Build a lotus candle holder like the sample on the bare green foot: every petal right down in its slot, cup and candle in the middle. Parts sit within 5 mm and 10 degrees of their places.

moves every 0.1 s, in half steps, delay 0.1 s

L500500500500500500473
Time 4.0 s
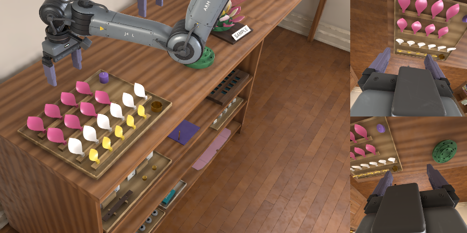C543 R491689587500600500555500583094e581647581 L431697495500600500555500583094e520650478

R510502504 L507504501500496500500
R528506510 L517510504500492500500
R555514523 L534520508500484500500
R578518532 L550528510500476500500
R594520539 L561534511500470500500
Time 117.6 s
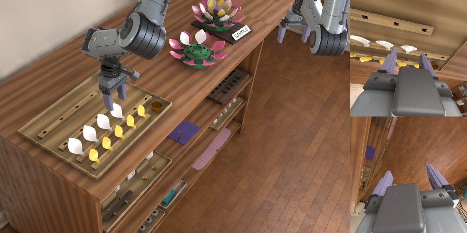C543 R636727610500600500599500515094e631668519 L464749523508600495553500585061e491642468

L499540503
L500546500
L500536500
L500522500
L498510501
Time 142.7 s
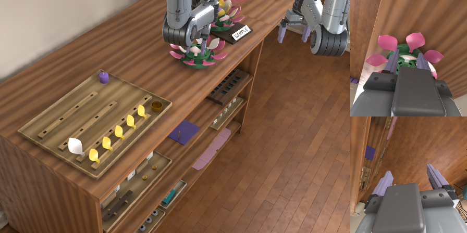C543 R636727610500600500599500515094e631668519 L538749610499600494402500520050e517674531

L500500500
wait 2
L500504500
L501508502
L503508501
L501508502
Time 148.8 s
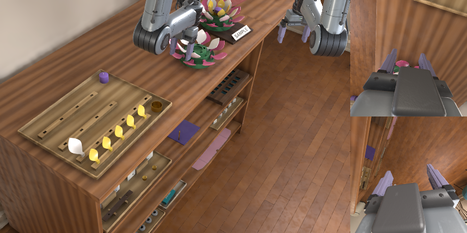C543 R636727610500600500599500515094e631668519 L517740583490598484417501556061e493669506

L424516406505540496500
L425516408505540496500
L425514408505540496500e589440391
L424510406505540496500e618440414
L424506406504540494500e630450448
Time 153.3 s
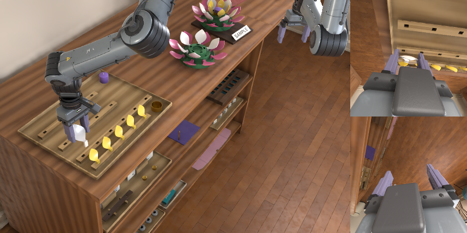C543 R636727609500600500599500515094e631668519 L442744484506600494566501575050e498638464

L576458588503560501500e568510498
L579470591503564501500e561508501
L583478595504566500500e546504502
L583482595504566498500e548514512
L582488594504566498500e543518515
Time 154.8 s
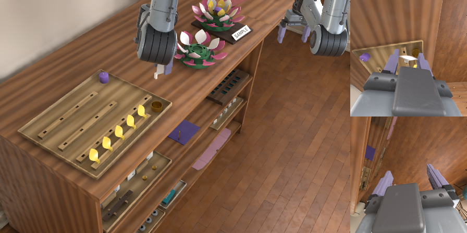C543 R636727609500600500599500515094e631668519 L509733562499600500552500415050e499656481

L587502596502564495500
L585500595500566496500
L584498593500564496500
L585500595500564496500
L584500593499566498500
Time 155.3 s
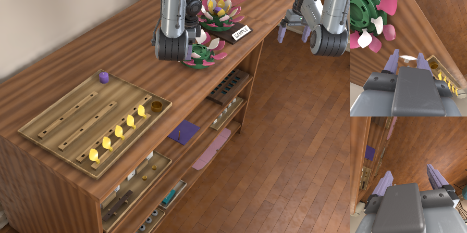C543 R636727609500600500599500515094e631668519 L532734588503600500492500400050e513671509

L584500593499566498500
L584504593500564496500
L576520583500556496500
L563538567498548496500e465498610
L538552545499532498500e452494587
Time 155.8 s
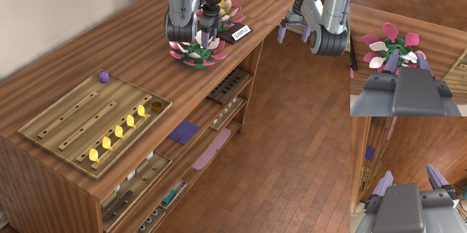C543 R636727610500600500599500515094e631668519 L553738612504600496439499421050e516673542

L520558522499516498500
L505552507
L500536500501500497500
L499520498
hold
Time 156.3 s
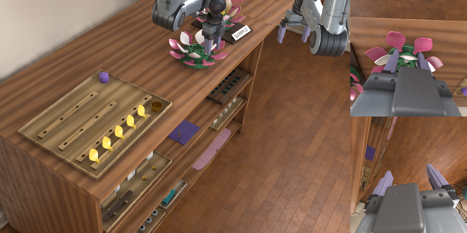C543 R636727610500600500599500515094e631668519 L556749615505600496433500426050e507672552

hold
L500504500499498498500
L498508501497496497500
L498508501
L501506502
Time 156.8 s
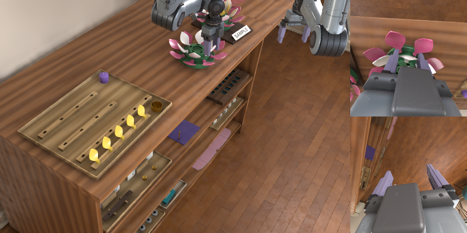C543 R636727610500600500599500515094e631668519 L556751615506600494434500425050e507672552

L500510500503500503500
L500514500506500504500
L498514501506500504500
L498512501
L498510501501500502500
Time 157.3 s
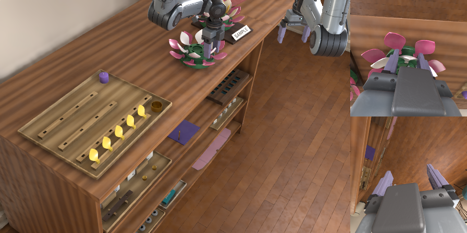C543 R636727609500600500599500515094e631668519 L556754615504600498434500425050e504671553

L500506500501500502500
L500504500
hold
hold
L500500500
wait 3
L500500500500500500511
hold
hold
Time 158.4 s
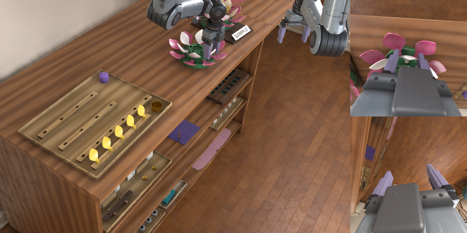C543 R636727610500600500599500515094e631668519 L556754615503600498434500425050e504671554

hold
hold
hold
L500494500
L500476500
L498456494500492500500
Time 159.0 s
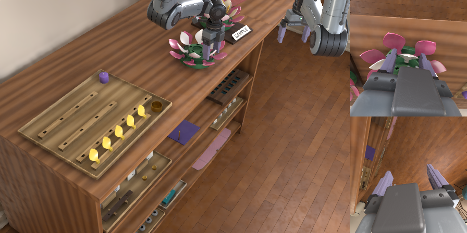C543 R636727610500600500599500515094e631668519 L556753615503600498434500425061e504672553

L487438479500472500500
L470438460500450500500
L454460441499428503500
L444482428499412503500
L441498425499406503500
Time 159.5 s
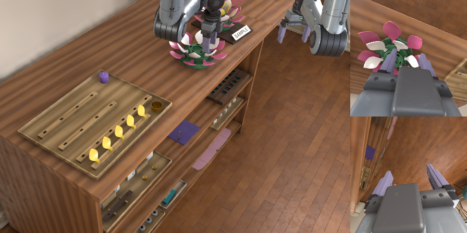C543 R636727610500600500599500515094e631668519 L549740605503600499473500404061e508674528

L442508424499406503500
L446520427501408502500
L447530429500410500500
L447536429498412501500
L448540428498412501500
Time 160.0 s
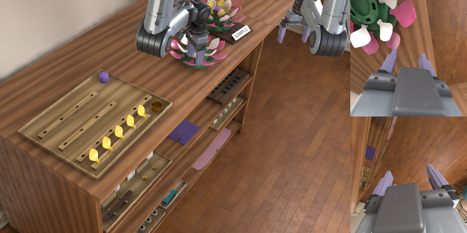C543 R636727610500600500599500515094e631668519 L533744585502600501558500418061e493668505

L449544430501412502500
L447542431501414502500
L447538429500412500500
L448534428500410500500
L448526426498410501500
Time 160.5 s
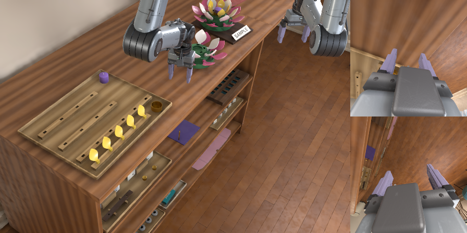C543 R636727610500600500599500515094e631668519 L519756565501600501599500490061e494659486

L446516427498410501500
L446506427500410500500
L449502430500414500500
L455504439498424501500
L466506454498440501500
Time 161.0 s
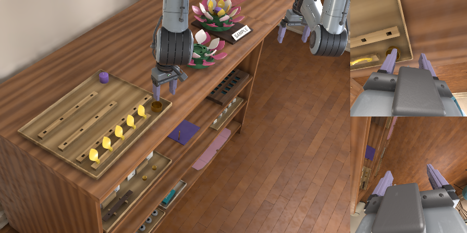C543 R636727609500600500599500515094e631668519 L505759545501600500573500568061e519650473

L476508469500462500500
L486510482500480500500
hold
L501500502501498502500
hold
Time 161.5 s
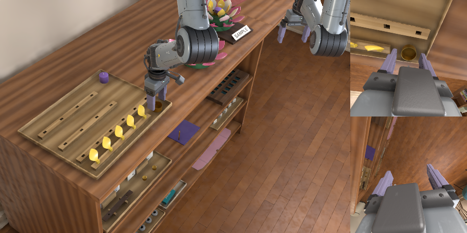C543 R636727610500600500599500515094e631668519 L500761539500600500553500585061e526649473

L500500500
L500502500500500500494
L501506502
L501510502
L501512502
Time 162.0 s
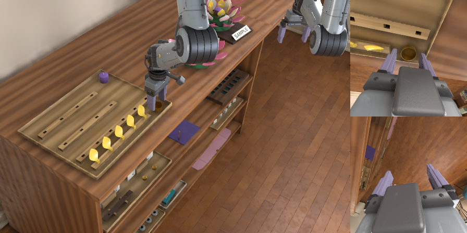C543 R636727610500600500599500515094e631668519 L501761540500600500552500585061e525649474

L500512500
L499512498
L500510500
L500506500
hold
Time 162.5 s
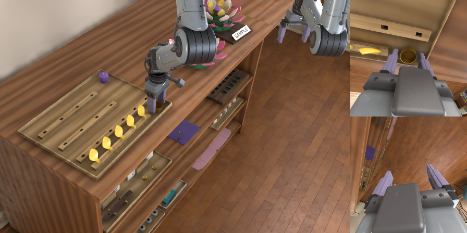C543 R636727610500600500599500515094e631668519 L501764540500600500553500585055e525651475

hold
L500500500500500500478
hold
hold
hold
hold
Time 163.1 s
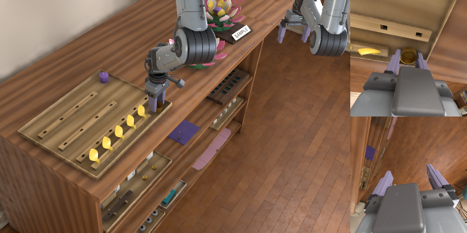C543 R636727610500600500599500515094e631668519 L501765539500600500553500585043e525651475

hold
L500498500
L500484500
L501464502
L507438517
L518420538
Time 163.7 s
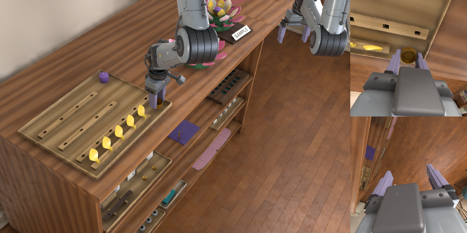C543 R636727609500600500599500515094e631668519 L501757541500600500552500585042e527648473

L532426567
L542442591501502502500
L548456606
L552468608
L552478608500500500500
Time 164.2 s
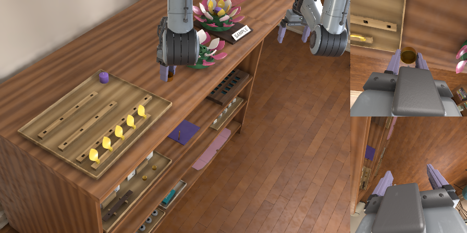C543 R636727609500600500599500515094e631668519 L513741565499600501553500585042e510657480

L552486610501500502500
L552490610
L552492610
L555494611502500499500
L556498613503500501500
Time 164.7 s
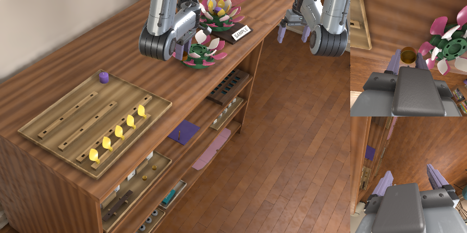C543 R636727610500600500599500515094e631668519 L527739596497600501553501585042e501671511

L553502612
L552506608503500501500
L549516597
L538526582
L528538556
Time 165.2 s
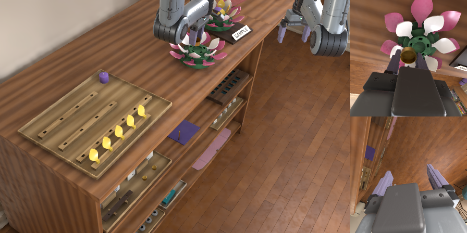C543 R636727610500600500599500515094e631668519 L540743624496600502553500585042e512674539

L516544532
L505540513
L501528502
L500514500
hold
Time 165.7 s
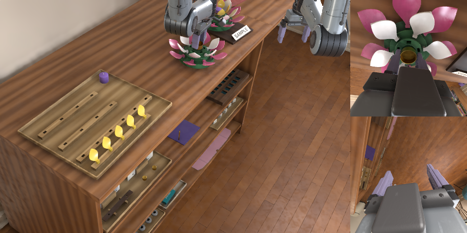C543 R636727610500600500599500515094e631668519 L542751628496600503553500585042e518673545

hold
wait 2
L499502498501500502500
L497506499
L498506501
L501504502
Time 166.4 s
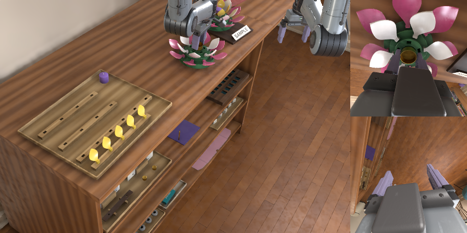C543 R636727610500600500599500515094e631668519 L542752628495600503553500585042e518673545

L502504499
L502504499499500498500
L502504499497500497500
L500506500496500495500
L498506501498500494500
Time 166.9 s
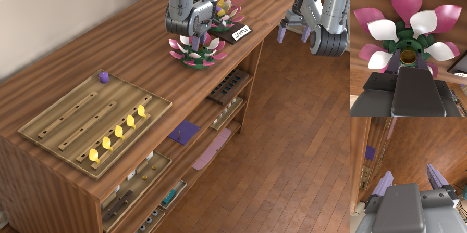C543 R636727610500600500599500515094e631668519 L542753628497600501553500585042e519673545

L500506500498500494500
hold
hold
hold
L500500500500500500513
hold
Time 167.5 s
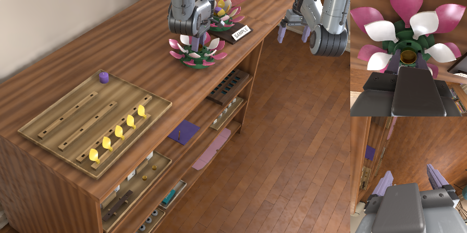C543 R636727610500600500599500515094e631668519 L542754628500600500553500585042e521673545

hold
hold
hold
Le487502501
Le478502500
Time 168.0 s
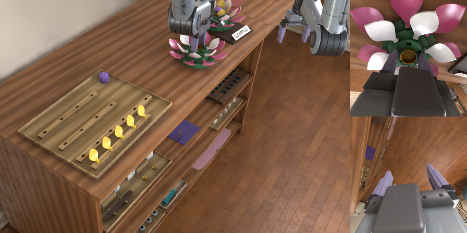C543 R636727610500600500599500515094e631668519 L542754628500600500553500585055e519673545

hold
Le482500503
L500490500
L497470499
L491454478
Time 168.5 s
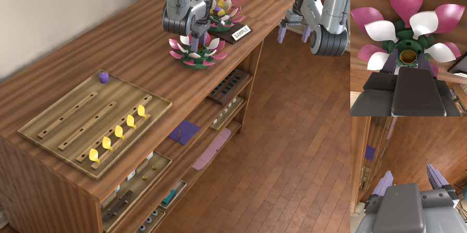C543 R636727610500600500599500515094e631668519 L542753628500600500553500585055e515673545

L475444450
L456454421497500499500
L444474402
L442492392497500497500
L441504388
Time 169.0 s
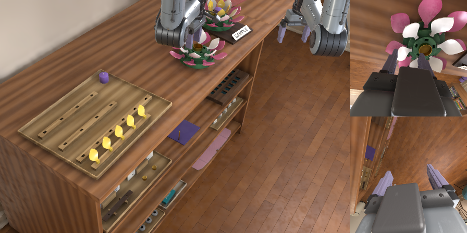C543 R636727610500600500599500515094e631668519 L532741610501600499553500585055e509673520

L441512388499500498500
L439516391499500498500
L441518390497500499500
L442520392497500499500
L442518392e549454419
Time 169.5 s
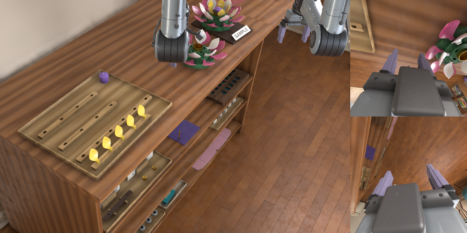C543 R636727610500600500599500515094e631668519 L516745579503600498553500585055e514664491

L441512390498500496500e558452432
L439506391e565454449
L438502392497500499500e570458466
L441502390497500499500e545466473
L444502391497500499500e510472472
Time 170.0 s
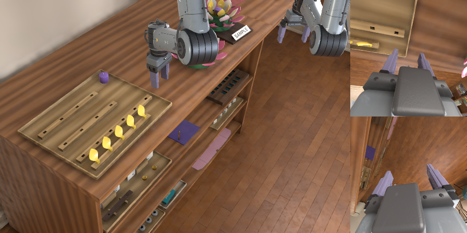C543 R636727610500600500599500515094e631669519 L500747549506600497553500585055e531652478

L444502398497500499500e502478478
L454504415498498496500e501486487
L468508440e496492491
L478510464
L490508480
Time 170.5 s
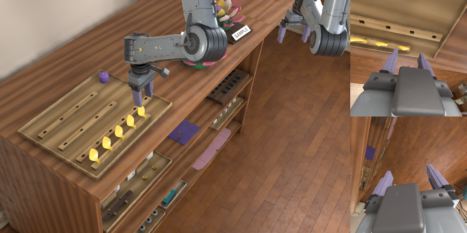C543 R636727610500600500599500515094e631668519 L488749526508600496552500585055e530648474

hold
hold
hold
hold
L500514500498500501492
L500528500
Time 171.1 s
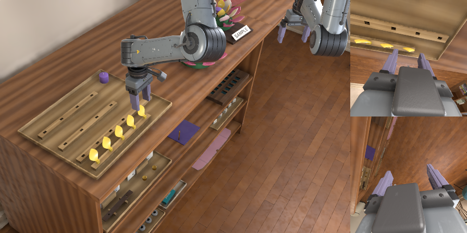C543 R636727610500600500599500515094e631668519 L487750525508600495553500585055e529648474

L500538500501500502500
L500542500
L499534498
L500520500
L500510500
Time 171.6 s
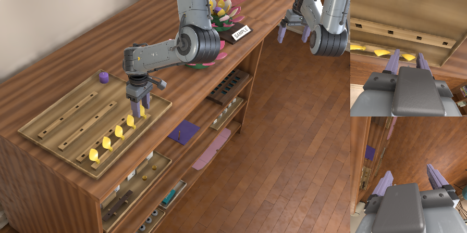C543 R636727610500600500599500515094e631668519 L487759524507600495552501585047e526649474

hold
hold
hold
L500498500500500500480
hold
L500500500
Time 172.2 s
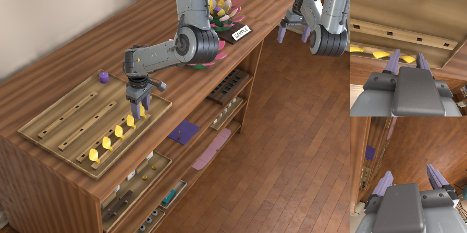C543 R636727610500600500599500515094e631668519 L487760524507600495553500585047e525649474

hold
hold
hold
L500490500
L500474500
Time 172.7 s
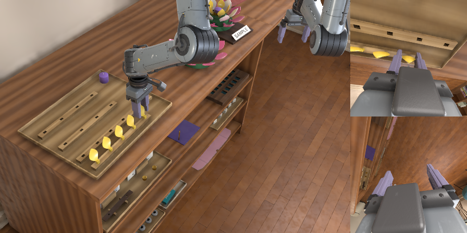C543 R636727610500600500599500515094e631668519 L487760525507600495553500585036e526649474

L506454515
L517436541
L529436570501498502500e516504508
L539450594502496504500e495512509
L544466605502496504500e484522518
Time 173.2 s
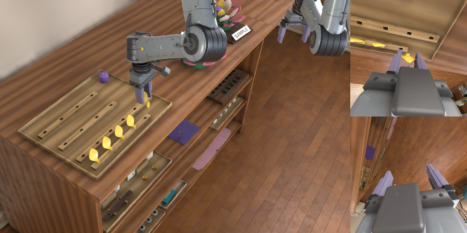C543 R636727610500600500599500515094e631668519 L491745536505600496552501586036e530649475

L546476611503496503500e469530524
L549484612503496503500e453534528
L547486613503496503500
L548490614503496503500
L547492613503496503500
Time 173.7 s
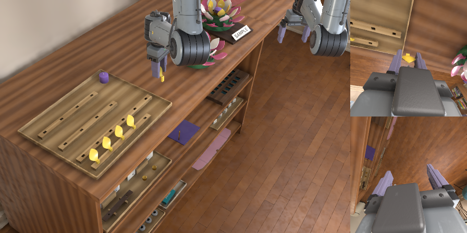C543 R636727609500600500599500515094e631668519 L504740567502600498548500588036e516660485

L547494613503496503500
L549496614503496503500
L549498614502496504500
L547498613502496504500
L547500613503496503500
